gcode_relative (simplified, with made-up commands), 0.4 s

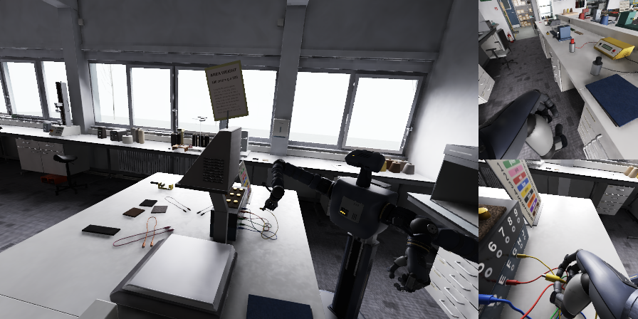R 457 -366 120, 39 -28 -88, -82 -54 -20, 1, tips 18 35 106, 20 57 108, 7 45 63, -10 43 56, -22 42 51. L 460 363 221, 31 -37 -88, -64 -76 10, 7, tips 17 -31 106, 18 -63 108, 7 -44 74, -10 -40 66, -21 -39 60. Base. Camera 1225 568 761, -50 -83 -25, -87 49 7

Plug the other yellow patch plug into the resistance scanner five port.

T1 G91 G1 X38.7 Y-39.5 Z2.6 A1.5 B-0.8 C12.7 S0.0
T2 G91 G1 X0.0 Y0.0 Z0.0 A0.0 B0.0 C0.0 S7.6
